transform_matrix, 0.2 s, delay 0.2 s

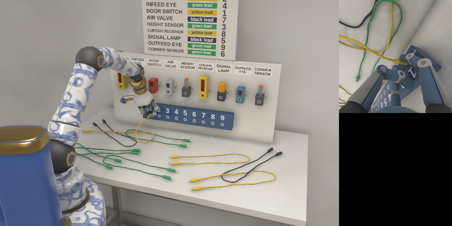R 619 -237 95, 28 -13 -95, 87 -40 31, 28, tips 0 28 99, 17 9 146, -17 10 147. Base. Camera -870 -381 781, 91 2 -41, 2 -100 -2
matrix: 0.417 0.866 0.277 0.619 0.909 -0.396 -0.133 -0.237 -0.006 0.307 -0.952 0.095; gripper: 0.028; thumb: 0.000 0.028 0.099; index: 0.017 0.009 0.146; middle: -0.017 0.010 0.147
base: 0.000 0.000 0.000

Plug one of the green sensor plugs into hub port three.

matrix: 0.608 0.767 0.203 0.571 0.794 -0.585 -0.166 -0.225 -0.009 0.262 -0.965 0.111; thumb: 0.000 0.028 0.102; index: 0.016 0.009 0.146
